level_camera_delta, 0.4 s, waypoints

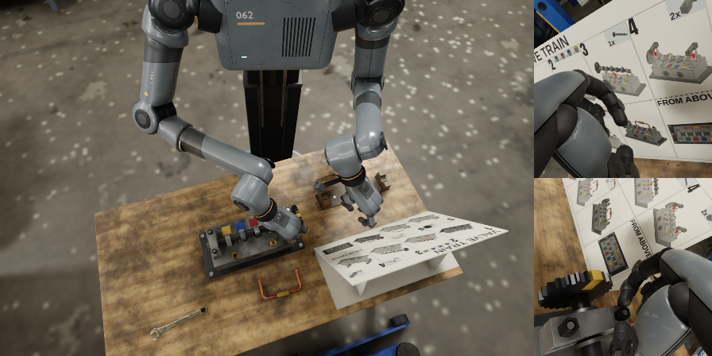R 55 887 256, 1 100 -1, 90 -1 -44, 7, tips 17 30 107, 25 62 109, 6 44 75, -13 40 67. L 244 825 283, 1 100 -3, -76 2 65, 11, tips 17 -27 108, 26 -65 109, 6 -44 75, -13 -40 67. Base. Camera 1819, 0 90 43, 100 0 0

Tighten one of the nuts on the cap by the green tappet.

R500500500500500500494t500506500i500499499m500500500r500500500 L500500500500500500501t500501500i500500500m500500499r500500500 B500500500
